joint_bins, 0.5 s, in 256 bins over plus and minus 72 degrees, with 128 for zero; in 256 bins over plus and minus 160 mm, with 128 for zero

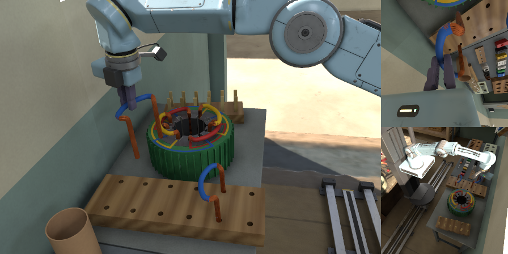R joints 12 62 19 31 -50 104 -106, 762 -98 250, 6 -2 -100, -94 33 -6, 10. Torso joints 536. Base. Camera 475 436 561, 24 -80 -55, -97 -23 -8

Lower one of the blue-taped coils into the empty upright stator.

151 119 124 145 134 117 195 0 128 128 128 128
